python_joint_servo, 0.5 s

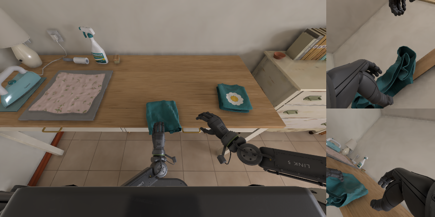R joints 28 82 -81 137 -70 -35 128, 379 -172 929, 54 42 -73, 65 34 68, 40, tips 13 13 105, 18 66 105, 4 66 106, -11 67 102, -24 68 92. L joints -8 11 -53 89 -112 -58 117, 412 4 808, 89 -5 -45, -45 -4 -89, 60, tips 12 -3 105, 18 -75 105, 4 -76 105, -11 -76 102, -23 -77 91. Torso joints 744. Base. Head 0 54. Camera 124 -2 1404, 58 0 -81, 0 -100 0
right.servo_j([0.489, 1.428, -1.413, 2.385, -1.226, -0.610, 2.239])
right.gripper.move(0.040)
right.move_thumb(0.013, 0.013, 0.105)
right.move_index(0.018, 0.066, 0.105)
right.move_middle(0.004, 0.066, 0.106)
right.move_ring(-0.011, 0.067, 0.102)
right.move_little(-0.024, 0.068, 0.092)
left.servo_j([-0.133, 0.186, -0.923, 1.557, -1.952, -1.006, 2.044])
left.gripper.move(0.060)
left.move_thumb(0.012, -0.003, 0.105)
left.move_index(0.018, -0.075, 0.105)
left.move_middle(0.004, -0.076, 0.105)
left.move_ring(-0.011, -0.076, 0.102)
left.move_little(-0.023, -0.077, 0.091)
torso.move(0.744)
base.move(0.000, 0.000, 0.000)
head.move(-0.002, 0.950)

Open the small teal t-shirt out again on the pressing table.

right.servo_j([0.606, 1.495, -1.347, 2.387, -0.952, -0.385, 2.065])
right.move_index(0.018, 0.065, 0.106)
right.move_ring(-0.011, 0.066, 0.102)
right.move_little(-0.023, 0.068, 0.092)
left.servo_j([-0.161, 0.184, -0.880, 1.678, -1.914, -0.930, 1.941])
left.move_thumb(0.013, -0.003, 0.104)
left.move_index(0.018, -0.076, 0.105)
torso.move(0.742)
